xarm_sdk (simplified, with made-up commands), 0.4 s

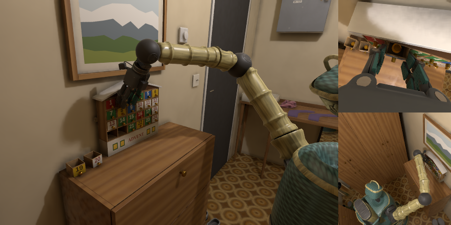R 795 -85 242, 48 -15 -86, -29 -96 1, 49. Camera 368 634 468, 30 -90 -32, -94 -33 3
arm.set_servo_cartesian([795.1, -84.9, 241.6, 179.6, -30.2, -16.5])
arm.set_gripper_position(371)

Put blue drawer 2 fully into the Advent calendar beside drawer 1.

arm.set_servo_cartesian([796.9, -85.2, 241.0, 179.6, -30.3, -16.5])
arm.set_gripper_position(281)
